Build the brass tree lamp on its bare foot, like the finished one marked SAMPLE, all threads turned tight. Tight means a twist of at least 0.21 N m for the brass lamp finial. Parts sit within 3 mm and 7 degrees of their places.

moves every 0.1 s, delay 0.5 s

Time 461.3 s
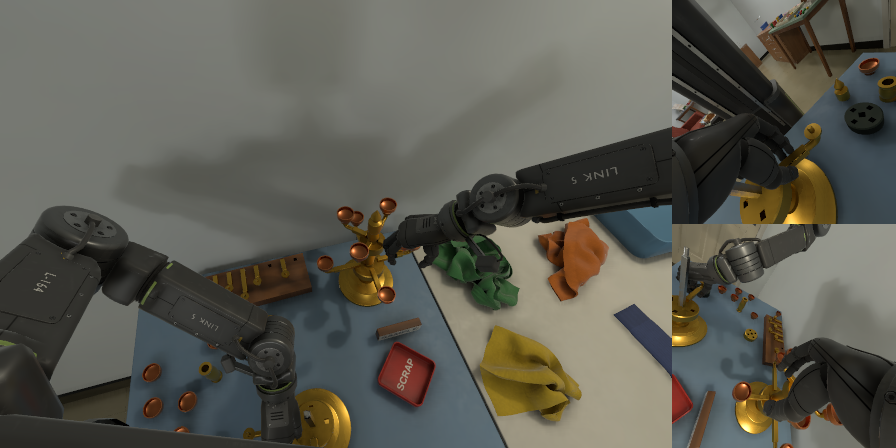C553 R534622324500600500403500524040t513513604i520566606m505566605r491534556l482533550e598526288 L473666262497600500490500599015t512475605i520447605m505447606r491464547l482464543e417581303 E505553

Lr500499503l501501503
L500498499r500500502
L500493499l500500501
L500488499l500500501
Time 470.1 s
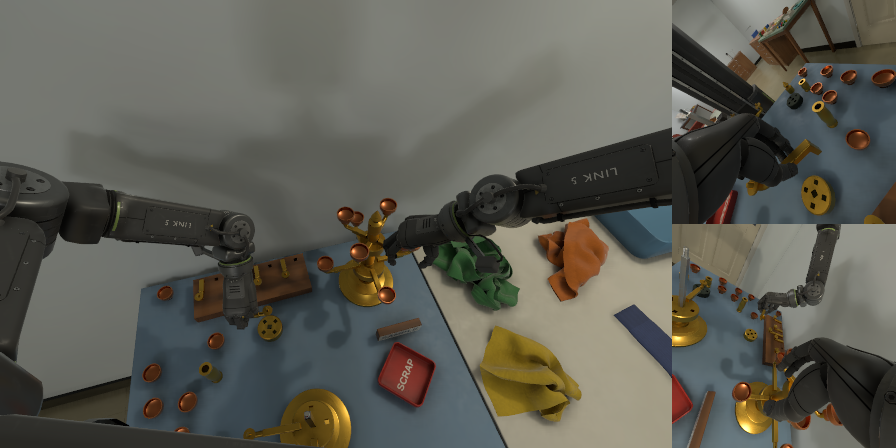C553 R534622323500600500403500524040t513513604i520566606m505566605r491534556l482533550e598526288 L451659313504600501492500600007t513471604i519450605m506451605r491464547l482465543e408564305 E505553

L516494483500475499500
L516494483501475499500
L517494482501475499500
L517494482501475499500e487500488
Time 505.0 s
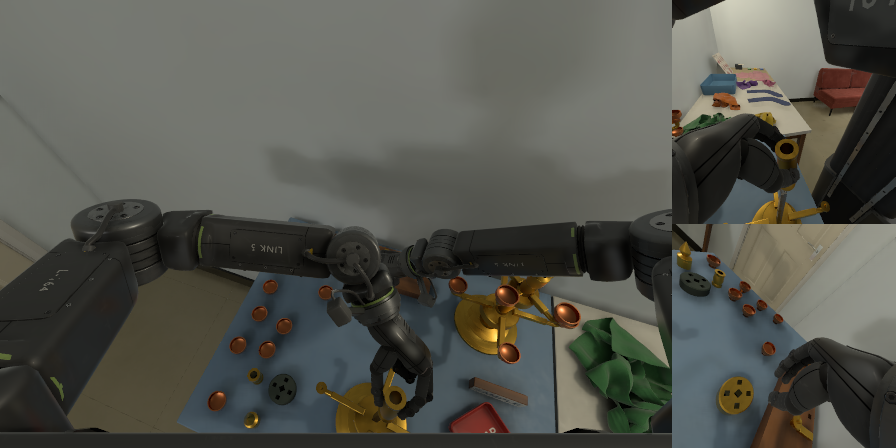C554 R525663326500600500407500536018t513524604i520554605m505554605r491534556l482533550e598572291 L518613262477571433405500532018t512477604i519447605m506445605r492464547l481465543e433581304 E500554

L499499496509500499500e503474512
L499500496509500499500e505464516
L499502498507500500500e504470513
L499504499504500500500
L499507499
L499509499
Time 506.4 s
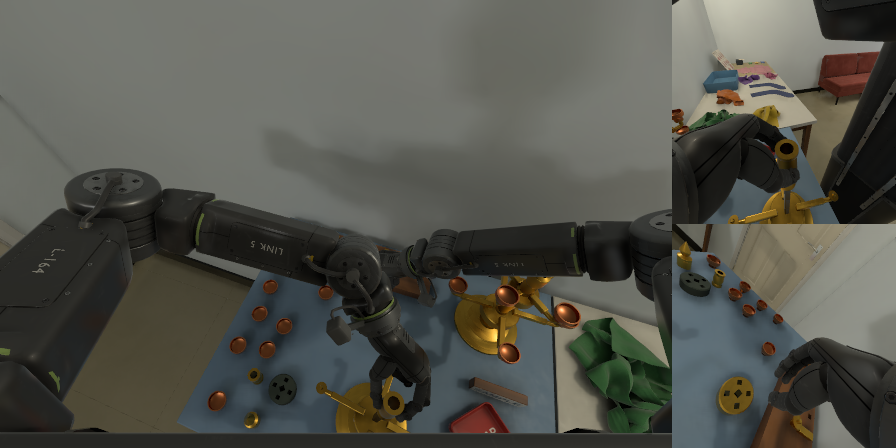C554 R525663326500600500407500536018t513524604i520554605m505554605r491534556l482533550e598572291 L518618262478578441405497532018t512477604i519447605m506445605r492464547l481465543e434573308 E500554

L499532498
L499539499
L499544499
L499546499
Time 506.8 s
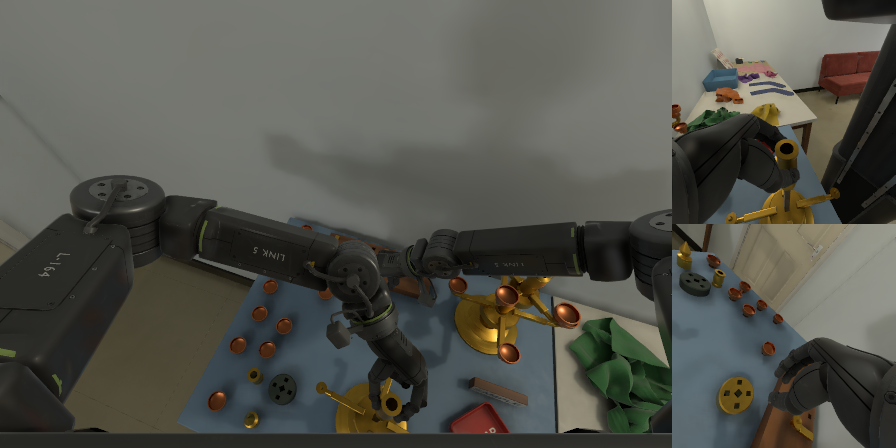C554 R525663326500600500407500536018t513524604i520554605m505554605r491534556l482533550e598572291 L518622262478578441405497532018t512477604i519447605m506445605r492464547l481465543e434575308 E500554

L499546499
L499543499
L499536499
L499528499
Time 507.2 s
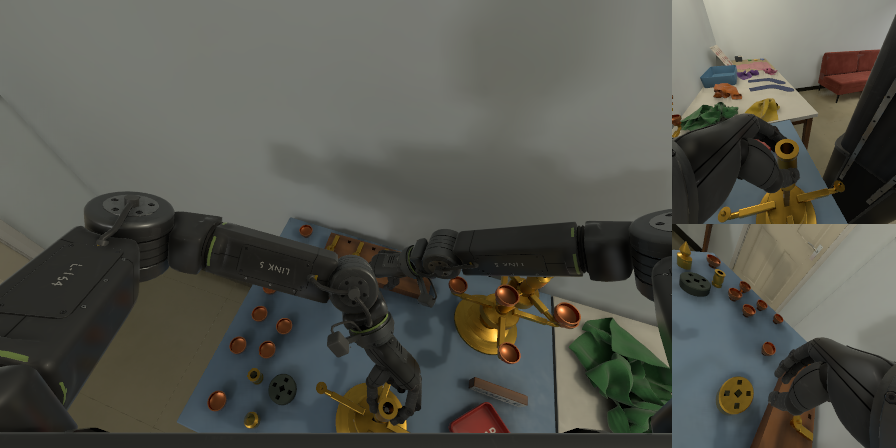C554 R525663326500600500407500536018t513524604i520554605m505554605r491534556l482533550e598572291 L518632262478578441405497532018t512477604i519447605m506445605r492464547l481465543e435580305 E500554

L499521499
L499515499
L499509499
hold
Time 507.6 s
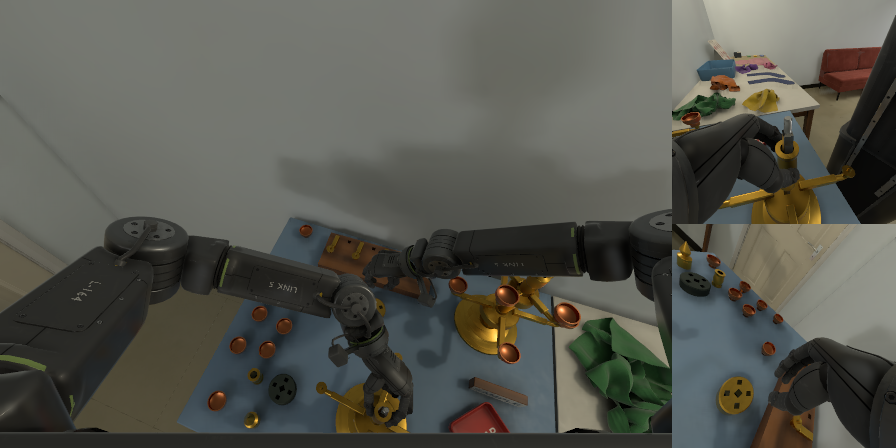C554 R525663326500600500407500536018t513524604i520554605m505554605r491534556l482533550e598572291 L518647262477578441405497532018t512477604i519447605m506445605r492464547l481465543e437587301 E500554

hold
hold
hold
hold
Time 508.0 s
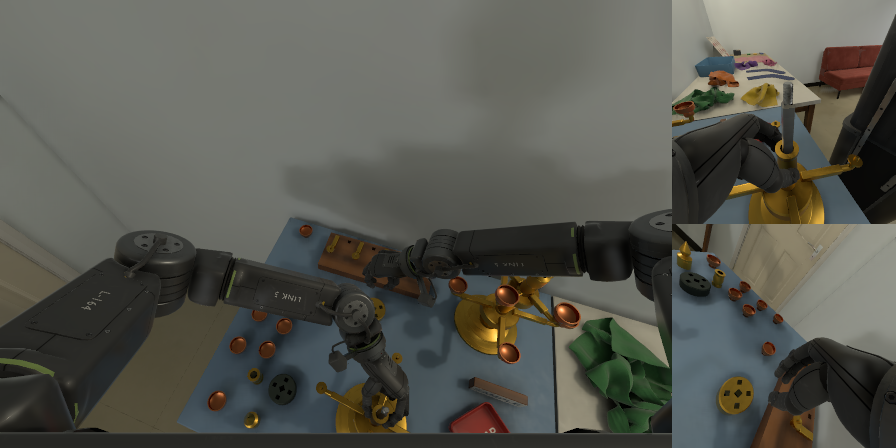C554 R525663326500600500407500536018t513524604i520554605m505554605r491534556l482533550e598572291 L518654262478578441405497532018t512477604i519447605m506445605r492464547l481465543e438592299 E500554

hold
hold
Lt501490497i500504499m499506497
Lt499500500i500501500m500501500
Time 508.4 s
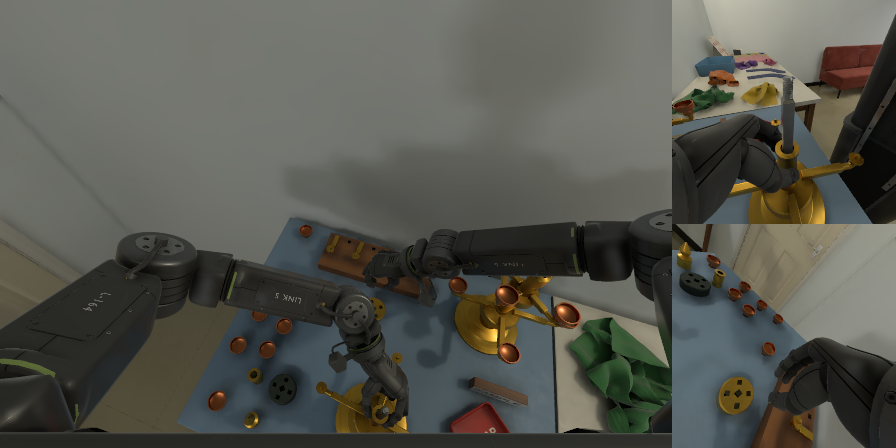C554 R525663326500600500407500536018t513524604i520554605m505554605r491534556l482533550e598572291 L518655262478578441405497532018t512477604i519447605m506445605r492464547l481465543e438592298 E500554

Lt500501500i500499500m500499500
Lt500501500i500498500m500498500
Lt500501500i500497500m500498500
Lt500502500i500497500m500497500
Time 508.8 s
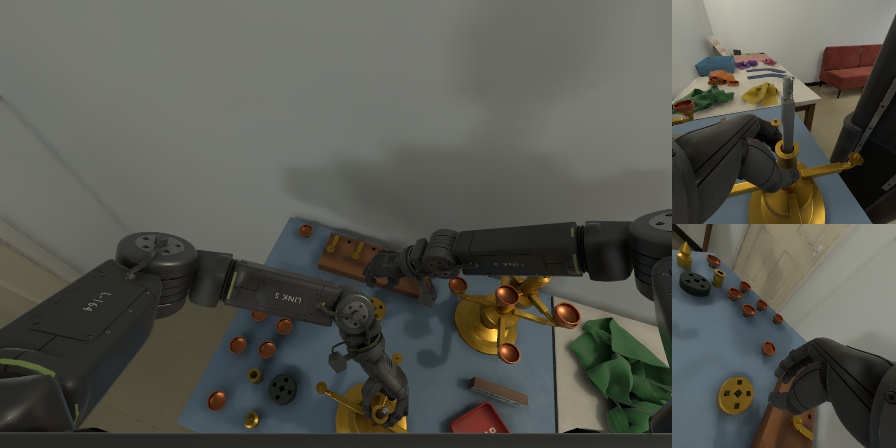C554 R525663326500600500407500536018t513524604i520554605m505554605r491534556l482533550e598572291 L518655262478578441405497532018t512477604i520447605m506445605r492464547l481465543e438592298 E500554

Lt500508500i500491500m500492500r500500502l500501503
Li500491500m500493500r500501503
Lr500502506
Lr500501505l501501504
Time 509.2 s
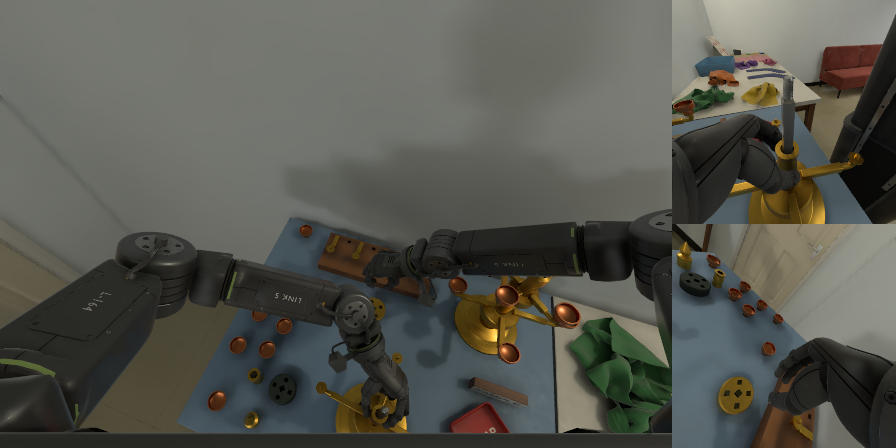C554 R525663326500600500407500536018t513524604i520554605m505554605r491534556l482533550e598572291 L518655262478578441405497532022t512479604i520445605m505442605r492464547l481465543e438592298 E500554

Lr500500503l501501503
Lr500500502
Lr500500502l500500501
Ll500500501
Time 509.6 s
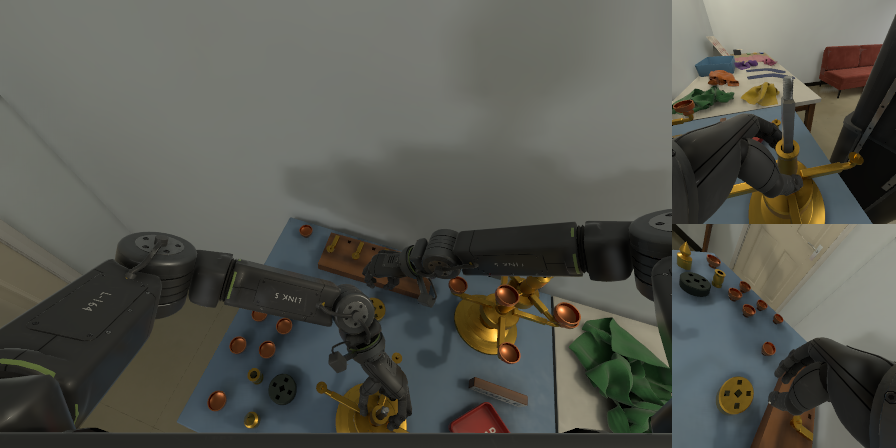C554 R525663326500600500407500536018t513524604i520554605m505554605r491534556l482533550e598572291 L518655262478578441405497532037t512486604i520436605m505435605r492465549l481465545e438592298 E500554

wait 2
Ll500501501
hold
L500497500
L501494502
L501490504
L502488506
L502487507
L502486507
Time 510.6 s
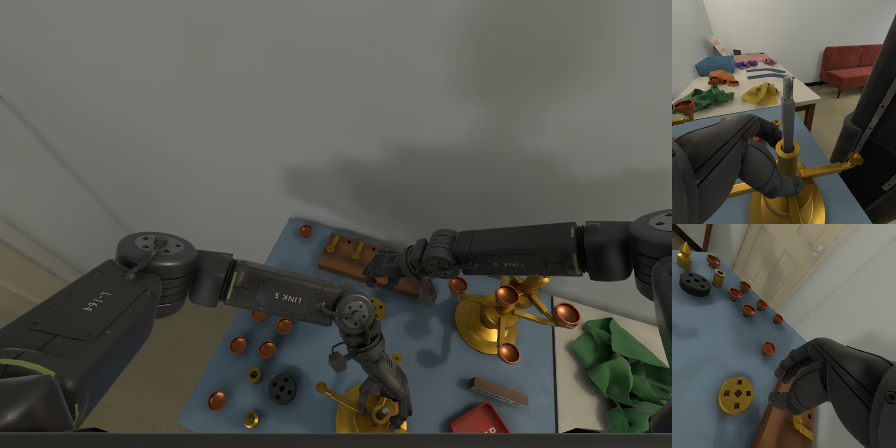C554 R525663326500600500407500536018t513524604i520554605m505554605r491534556l482533550e598572291 L518655262478578441405497532040t512487604i520435605m505434605r492466555l482467550e438592298 E500554

L501488505
hold
hold
hold
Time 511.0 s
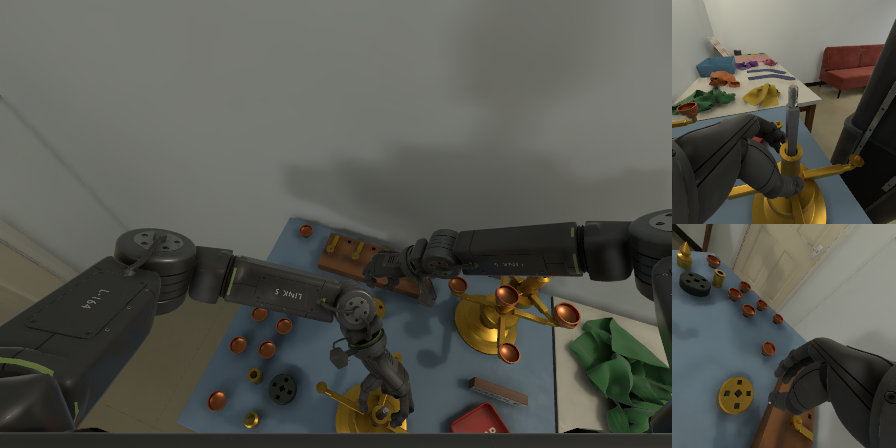C554 R525663326500600500407500536018t513524604i520554605m505554605r491534556l482533550e598572291 L518653263478578442405497532040t512487604i520435605m505434605r492466555l482467550e438591299 E500554

hold
R506493506e503496499 L501495507500498500500t501503500i500497500m500497500
R515487513e508492497 L502491516501495499500t501508500i500491500m500491500
R526479523e513488494 L503495532502489499500t500513500i500486500m500487500
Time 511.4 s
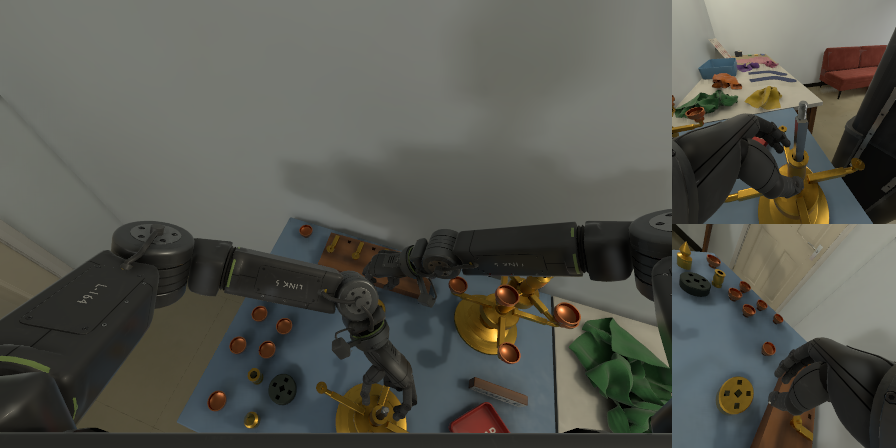C554 R525663326500600500407500536018t513524604i520554605m505554605r491534556l482533550e598572291 L519649265478578441405497532040t512487604i520435605m505434605r492466555l482467550e438589301 E500554

R533474529 L502502545504483499500t500515500i500487500m500485500
R537471532 L500513555506477499500i500491500m500490500
R537470532 L498521561507471498500
R533474527 L497527562509466499500i500498500
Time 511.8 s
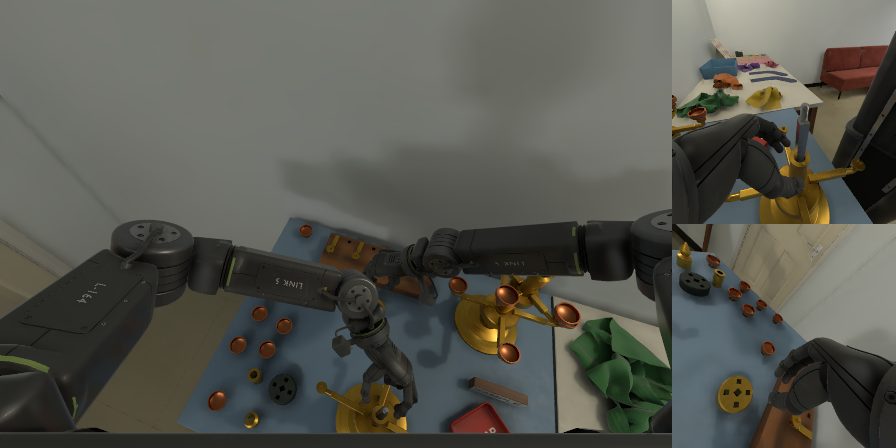C554 R526662327500600500407500536018t513524604i520554605m505554605r491534556l482533550e598572291 L519648266478578441405497531043t513489604i520433605m505433605r492466555l482467550e439589301 E500554

R526479522 L496531562509463499500
R516487513 L496534561510462500500
R507493506 L497536560510462501500
L499538557509464502500e516492509
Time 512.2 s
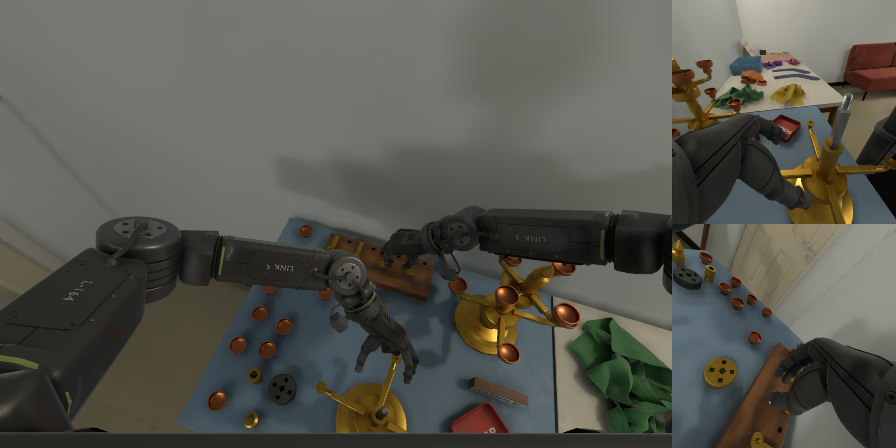C554 R537655337500600500407500536018t513524604i520554605m505554605r491534556l482533550e602568289 L521649281490580441401497513074t513504604i520417605m505417605r492466555l482467550e435587301 E500554

L499540553508467502500e530485516
L499540546507473502500e535490513
L499539537506479502500e533503503
L500534523505486502500e525514494
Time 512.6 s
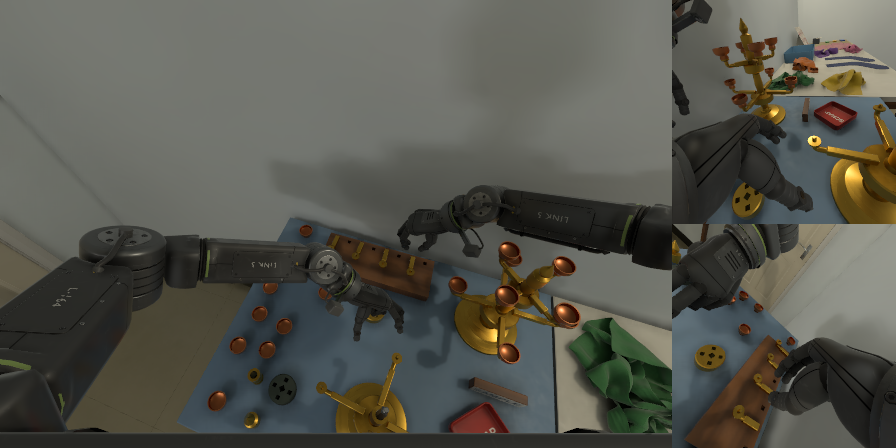C554 R545648343500600500407500536018t513524604i520554605m505554605r491534556l482533550e606567286 L521660301513586450404498473076t513505604i520416605m505416605r492466555l482467550e430589299 E500554

L501527510e518518490
L500518502
L500509499
hold
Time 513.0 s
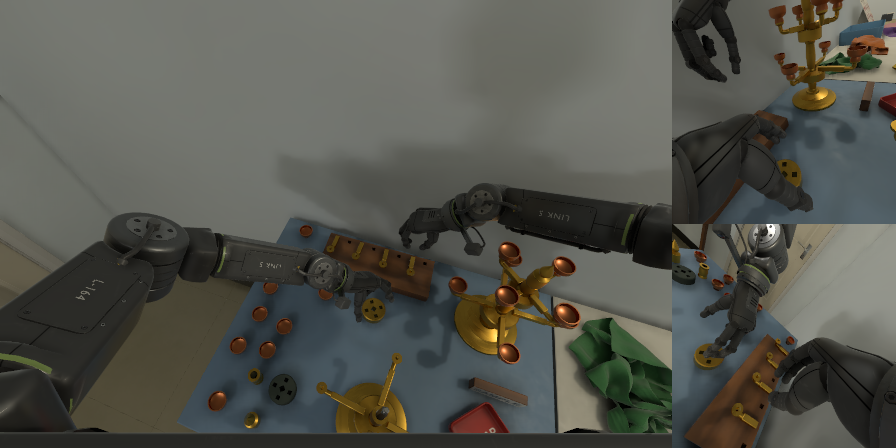C554 R546648344500600500407500536018t513524604i520554605m505554605r491534556l482533550e606567286 L522673318526589462419499442076t513505604i520416605m505416605r492466555l482467550e436586302 E500554

hold
hold
R499499499
hold
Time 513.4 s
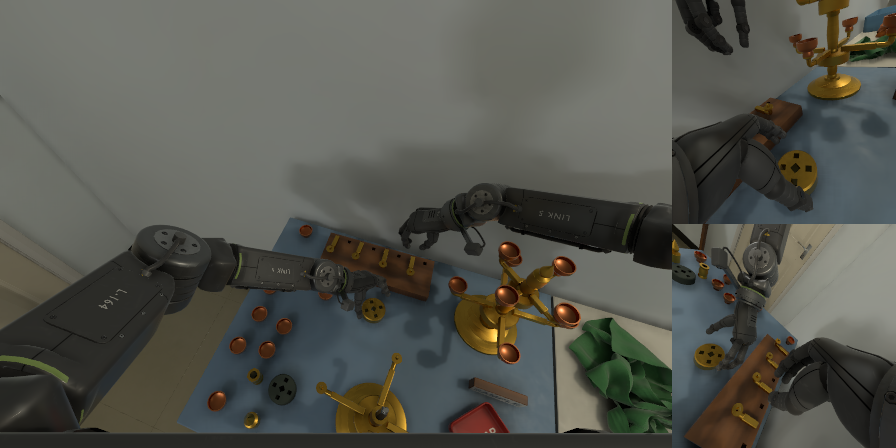C554 R546648344500600500407500536018t513524604i520554605m505554605r491534556l482533550e606566286 L522681322528590468424500435076t513505604i520416605m505416605r492466555l482467550e442591300 E500554

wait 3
L501504498
L501509497
L501513497
L501514497
L501515497
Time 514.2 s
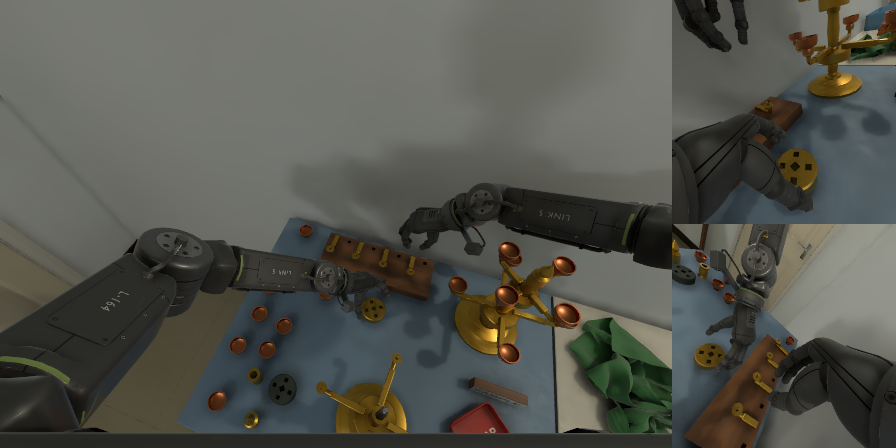C554 R546648344500600500407500536018t513524604i520554605m505554605r491534556l482533550e606566286 L522682322528591468424500435076t513505604i520416605m505416605r492466555l482467550e443592299 E500554

L501515496
hold
L499505497
hold
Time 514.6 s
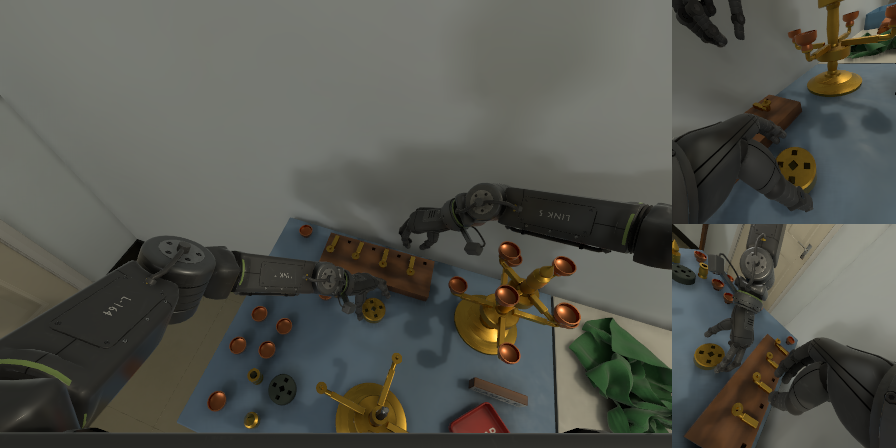C554 R546648344500600500407500536018t513524604i520554605m505554605r491534556l482533550e606566286 L523684322528591468424500435076t513505604i520416605m505416605r492466555l482467550e444595297 E500554

hold
hold
Lt500496500i500503500m500503500
Lt500494500i500505500m500505500
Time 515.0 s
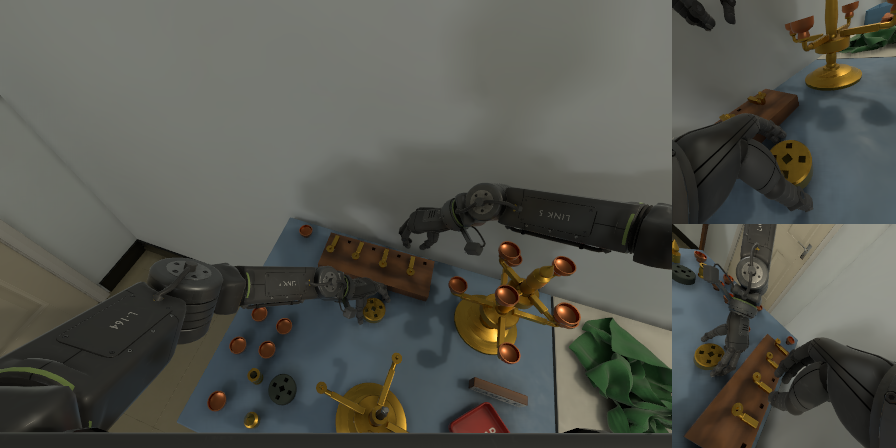C554 R546648344500600500407500536018t513524604i520554605m505554605r491534556l482533550e606566286 L524689321528591468424500435076t513505604i520416605m505416605r492466555l482467550e446600292 E500554

Lm500505500
Lt500495500i500504500m500505500
Lt500495500i500505500m500505500
Lt500494500m500505500
Lt500495500i500505500m500505500
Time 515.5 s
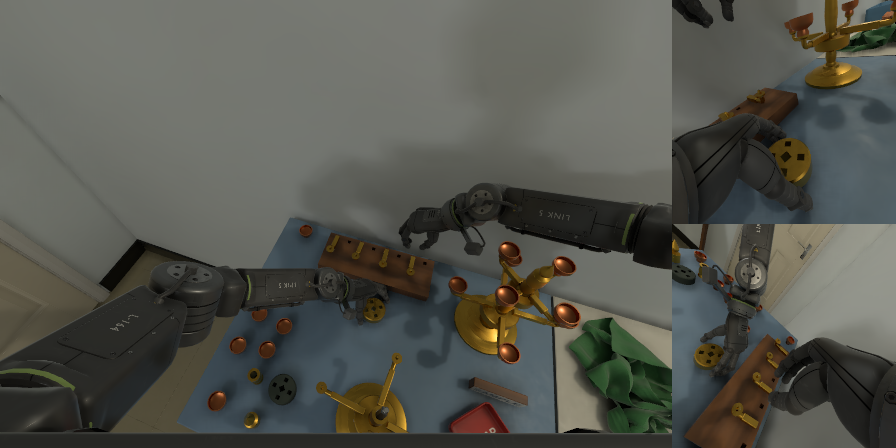C554 R546648344500600500407500536018t513524604i520554605m505554605r491534556l482533550e606567286 L523689321528591468424500435074t513504604i520417605m505417605r492466555l482467550e446600292 E500554

Lt500495500i500505500m499500500
Lt500499500i500501500m500501500
L499499499t500486499i499505500m500507499r500500499l501500499
Lt501474497i499512500m500513498r500500497l501500498
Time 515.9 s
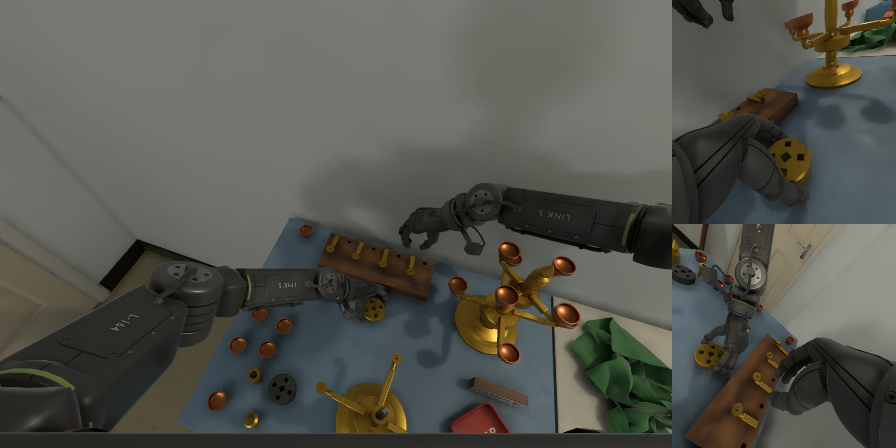C554 R546648344500600500407500536018t513524604i520554605m505554605r491534556l482533550e606567286 L523689321528591468424500435061t513497604i520424605m505424605r492466555l482467550e446600292 E500554

Lt502466493i499517499m500517497
Ll501500498
Lt503466492i498518498m500518497r500500498l501500498
Lr500500498
Lr500500498l500500498
L500498499
L500493499r500500498l500500498
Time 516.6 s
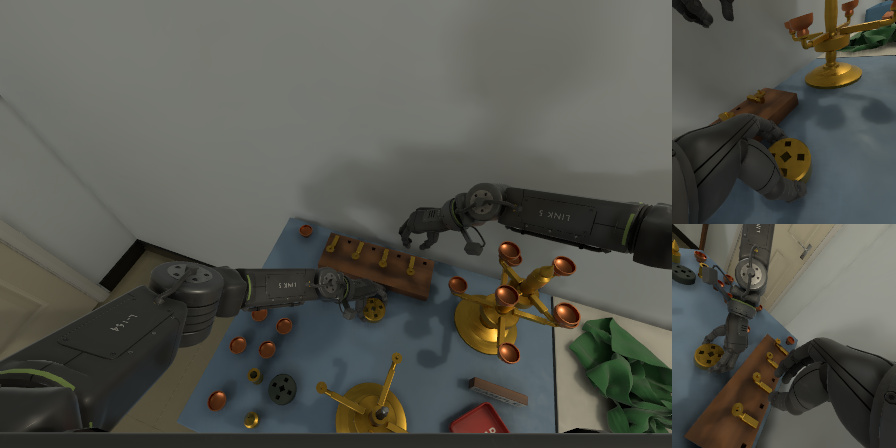C554 R546648344500600500407500536018t513524604i520554605m505554605r491534556l482533550e606567286 L523689321528591468424500435053t513492605i521427606m505426605r492466552l483467548e446601292 E500554

L499488499
L499483499
L499478497500501500500m500518496r499499499l500499499
L498470493500505500500
L498463487500509500500
